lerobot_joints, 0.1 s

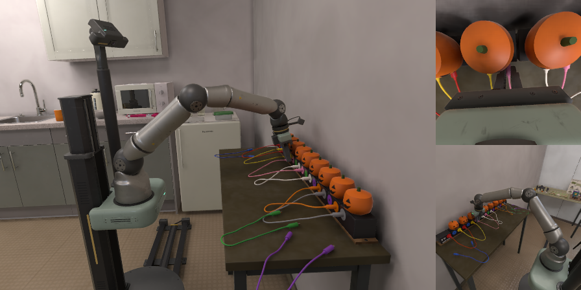R joints 20 46 47 74 -40 62 30, 701 68 51, 24 0 -97, 0 -100 0, 10. Torso joints 364. Base. Camera 402 -1018 418, 0 97 -26, 100 -1 -5
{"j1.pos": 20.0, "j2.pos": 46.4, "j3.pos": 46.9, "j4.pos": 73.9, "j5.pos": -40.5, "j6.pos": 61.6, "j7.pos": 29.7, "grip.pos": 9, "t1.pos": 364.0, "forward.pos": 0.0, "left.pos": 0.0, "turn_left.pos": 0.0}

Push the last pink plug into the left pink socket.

{"j1.pos": 19.1, "j2.pos": 47.7, "j3.pos": 46.2, "j4.pos": 71.6, "j5.pos": -41.6, "j6.pos": 59.9, "j7.pos": 29.4, "grip.pos": 0, "t1.pos": 363.9, "forward.pos": 0.0, "left.pos": 0.0, "turn_left.pos": 0.0}
